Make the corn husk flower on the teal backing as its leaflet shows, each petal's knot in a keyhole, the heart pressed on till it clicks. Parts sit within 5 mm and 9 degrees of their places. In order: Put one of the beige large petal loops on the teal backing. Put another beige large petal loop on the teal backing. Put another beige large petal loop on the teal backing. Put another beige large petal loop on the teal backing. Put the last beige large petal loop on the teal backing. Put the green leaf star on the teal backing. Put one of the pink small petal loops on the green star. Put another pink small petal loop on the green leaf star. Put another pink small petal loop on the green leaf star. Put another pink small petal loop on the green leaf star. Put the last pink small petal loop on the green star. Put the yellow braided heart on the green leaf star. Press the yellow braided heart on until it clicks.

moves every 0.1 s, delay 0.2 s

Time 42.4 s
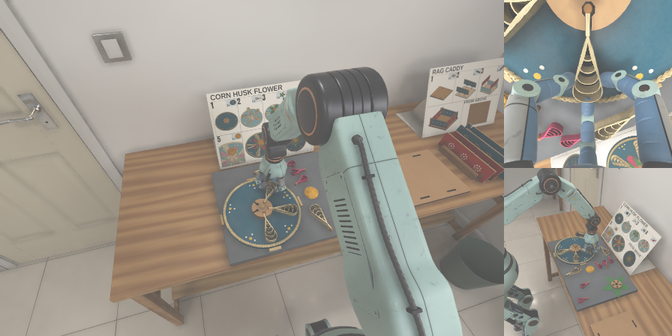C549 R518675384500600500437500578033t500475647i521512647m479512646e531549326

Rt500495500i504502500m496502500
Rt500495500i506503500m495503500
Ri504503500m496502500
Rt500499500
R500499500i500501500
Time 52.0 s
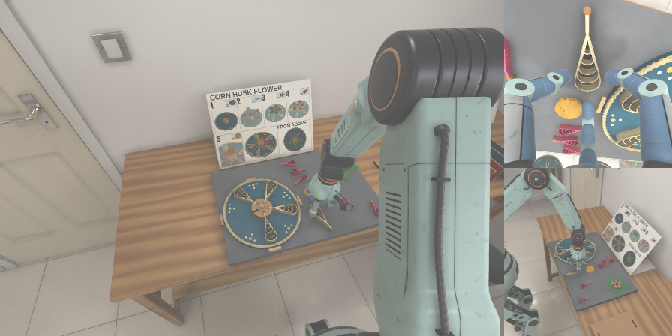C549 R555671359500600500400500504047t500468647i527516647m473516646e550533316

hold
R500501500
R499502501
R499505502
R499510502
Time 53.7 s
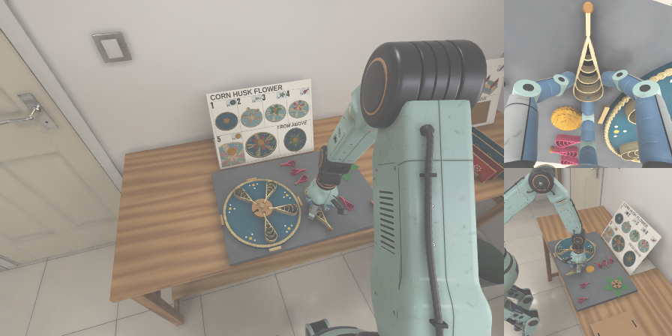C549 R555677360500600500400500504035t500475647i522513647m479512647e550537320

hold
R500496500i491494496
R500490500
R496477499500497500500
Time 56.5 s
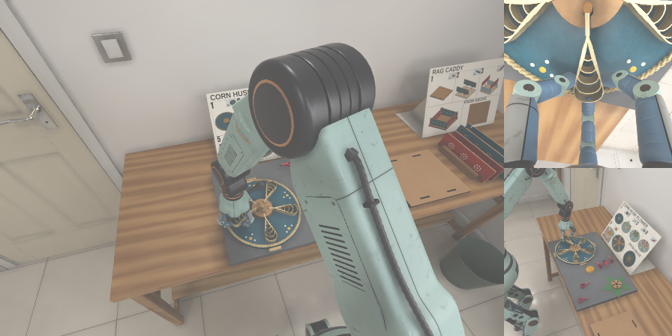C549 R487670346500600500505500400033t500476647i521513647m479512646e515535308

R500505500
R500507500
R500508500
R500507500
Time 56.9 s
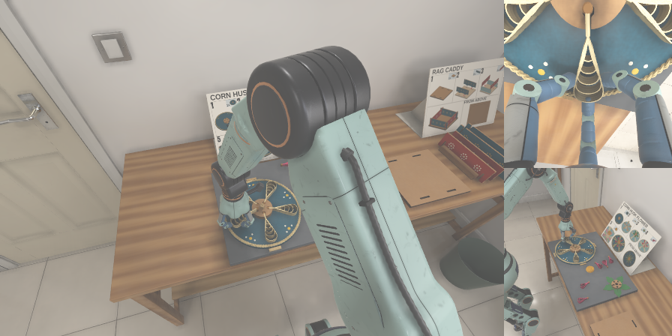C549 R487672346500600500505500400032t500476646i521513647m479512646e515536308

R500505500
hold
hold
hold
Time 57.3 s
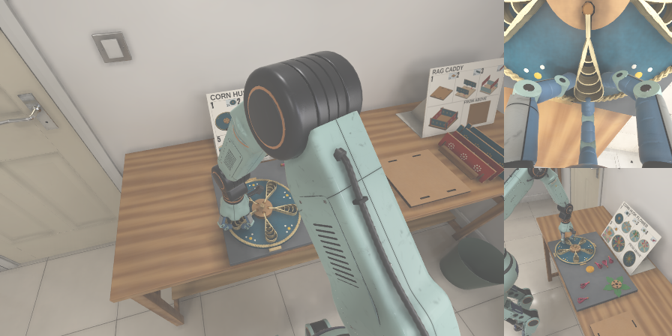C549 R487674346500600500505500400033t500477646i521513646m479512646e514538310

Rt500504499i495496498m504498499
Rt500501500i499500500m501500500
Rt500498500i502501500m498501500
Rt500496500i504502500m496502500
Rt500494500i505502500m495503500
Rt500494500
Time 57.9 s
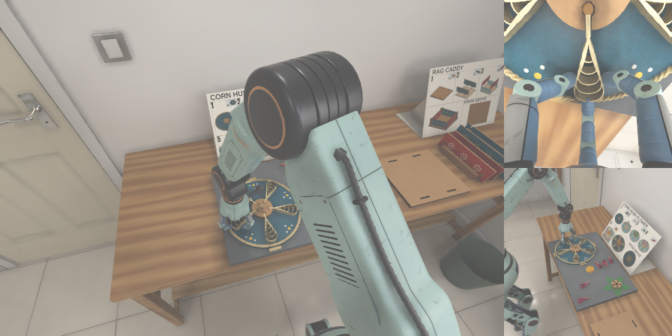C549 R487674346500600500505500400035t500476647i522514647m478513647e514538310

Rt500497500
hold
R500498500
R500492500
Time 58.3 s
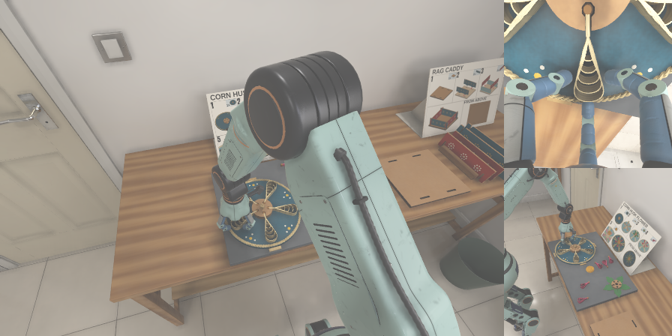C549 R487674346500600500505500400046t500469647i527516647m473515647e514538310

R503482502500501500500t500489500i509505500m491505500
R507470505500502500500
R519468512500505500500
R534476522500510500500
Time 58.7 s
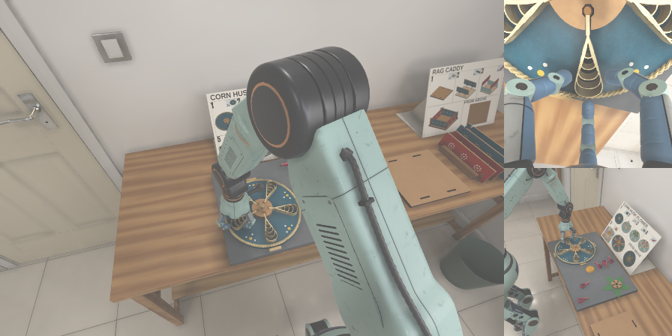C549 R488671346500600500504500400050t500467647i528517647m472516647e515535308

R545487530500513500500
R550495533500515500500
R551499533500515499500
R551500532500515499500
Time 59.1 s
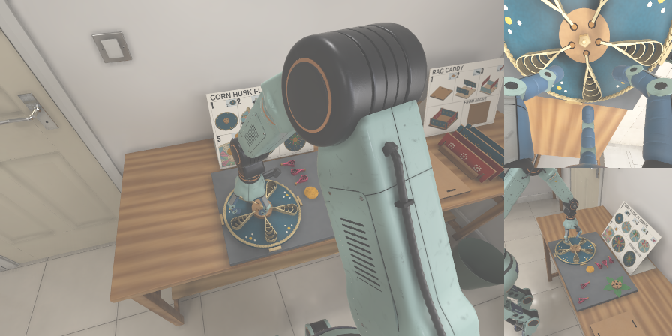C549 R501660355499600500491500400067t500458647i536521647m464521647e525529307

R551501533500515499500
R552501534500515499500
R551501533500515500500
R551500533501515500500
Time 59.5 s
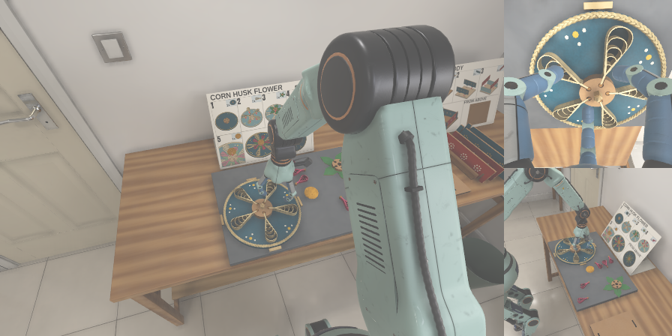C549 R523660370500600500468500405067t500458647i536521647m464521647e535532313

R551500533501515499500
R550500532500515499500
R551500533500515499500
R551501533501515499500
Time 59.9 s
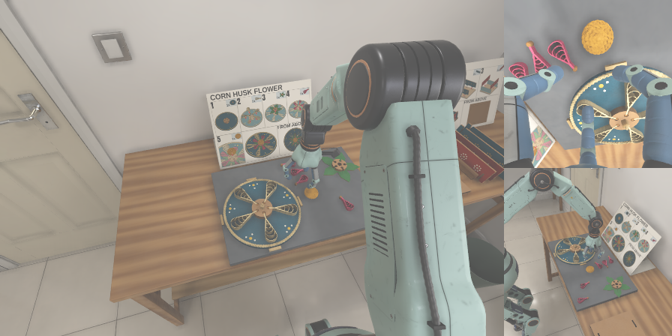C549 R546660384499600500447499415067t500458647i536521647m464521647e546538320

R551503533501515499500
R550507533500515499500
R548515531500514499500
R544525529501512500500
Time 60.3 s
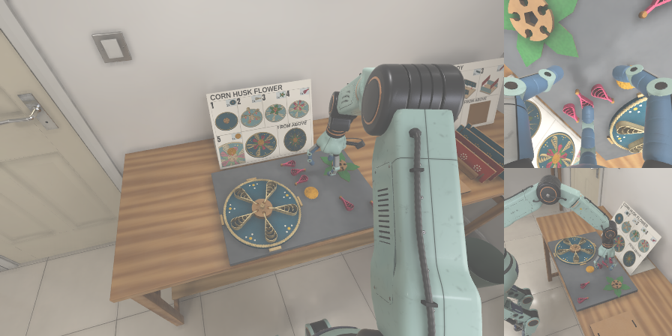C549 R569660399500600500429499430067t500458647i536521647m464521647e558549328

R533526521501509500500
R518518511501506499500
R505509504
R501504501
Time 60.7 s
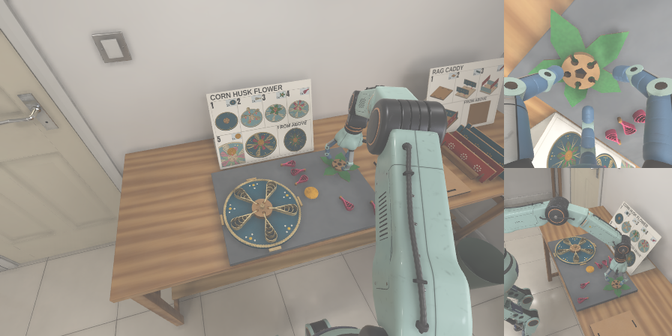C549 R587669411499600499417499444067t500458647i536521647m464521647e568569335

hold
hold
hold
R498501501
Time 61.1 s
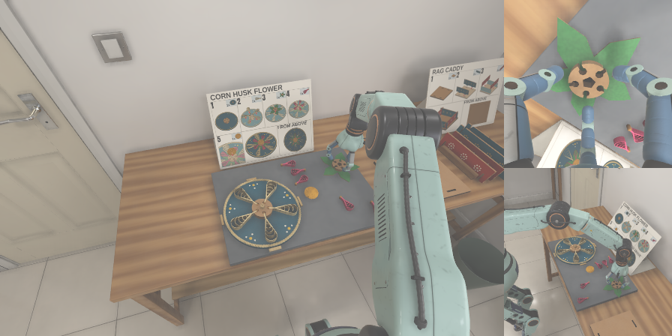C549 R589671412500600500416500445067t500458647i536521647m464521647e569572336

R497504501
R498508500
R500510500
R500509500
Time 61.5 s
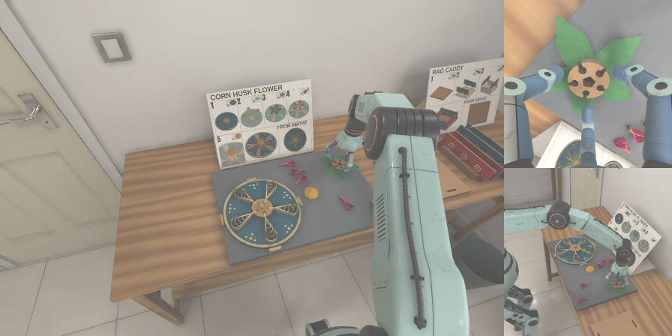C549 R588672412500600500416500445067t500458647i536521647m464521647e569572336

R500506500t500505500i495497500m505497500
hold
Rt500505500
Rt500505500i495497500m505497500
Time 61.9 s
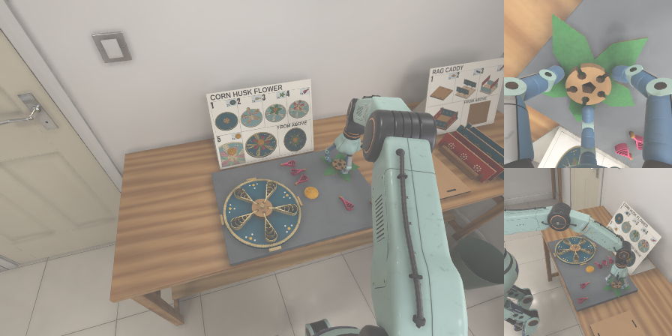C549 R588676412500600500416500445063t500460647i534520647m466520647e569574337

Rt500505500i495497500m505497500
Rt500501500i499499500m502499500
Rt500505499i493496498m507496498
Rt500510497i486492495m513493495
R500499500t500515495i481489493m518490493
R500495500i482490493
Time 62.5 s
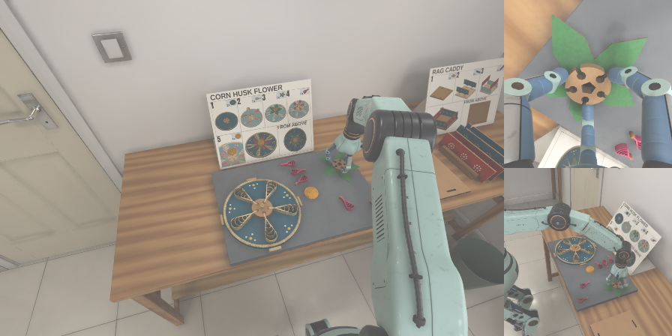C549 R588676412500600500416500445055t500464647i531518647m470517647e569574337

R499488500
R495475497500504500500
R488465492500509500500t500513496i483489493
R473467482500518500500
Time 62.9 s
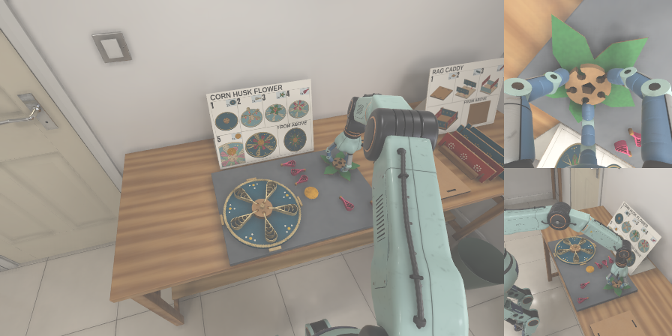C549 R588673412500600500416500445052t500466646i529518647m471517646e569573336

R459476473500527500500
R451487468500532500500
R448496466499535500500
R448500466499535501500
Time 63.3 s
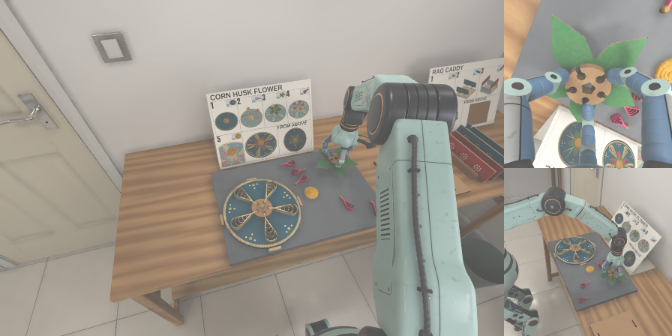C549 R577660405500600501405500469052t500466646i529517647m471517646e562555330

R448500467500535501500
R449500467499535500500
R449500466499535500500
R448500466500536500500
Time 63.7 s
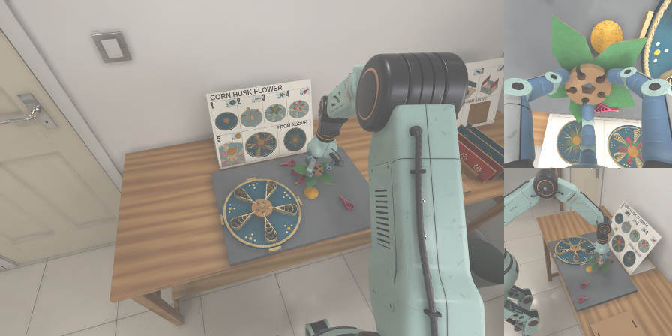C549 R554659390500600501402500522052t500466646i529517647m471517646e550541323

R448500466500536501500
R448500466499536501500
R450500467499534501500
R454503470500531500500
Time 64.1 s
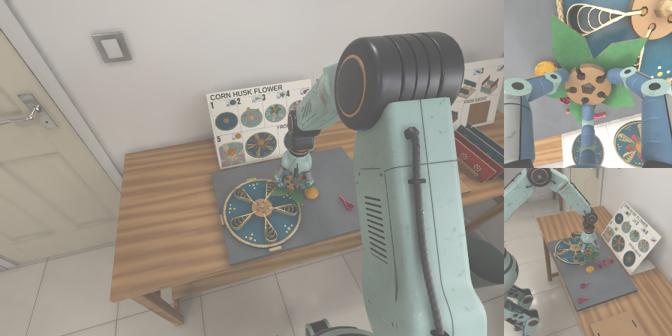C549 R529659373500600501433500574052t500466646i529517647m471517646e537532314

R460506474500528500500
R475508484500518501500
R488509493500508501500
R497506498
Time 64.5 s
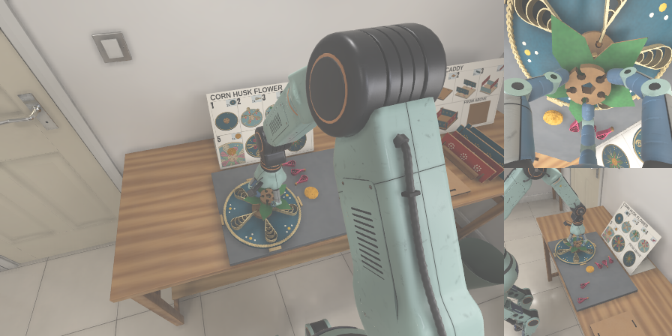C549 R512660362501600501467500594052t500466646i529517647m471517646e530530310

R500502500499501501500
hold
R500500500
R500501500
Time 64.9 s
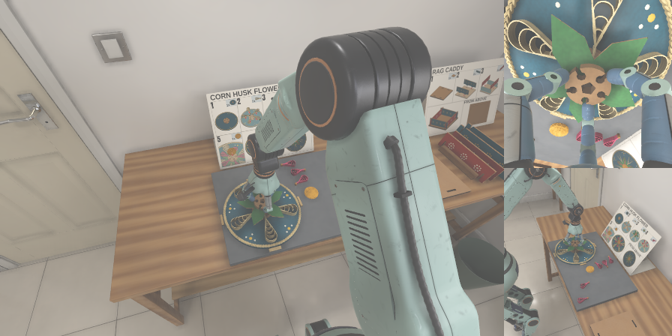C549 R509663360500600500474500597052t500466646i529517647m471517646e528532310

R499502500
R499504501
R500504501
R500504500
